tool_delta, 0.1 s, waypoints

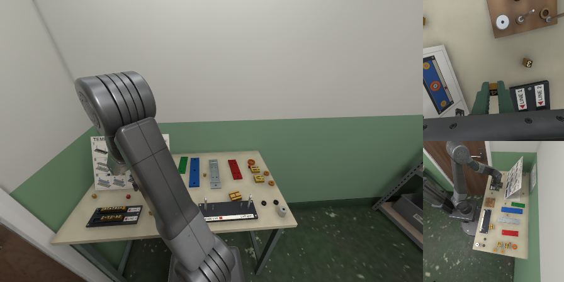R -299 608 462, 0 100 0, -6 0 -100, 12. Base. Camera 678, 0 56 83, 100 0 0

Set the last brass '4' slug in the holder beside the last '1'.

R480513486500500544488 B500500500
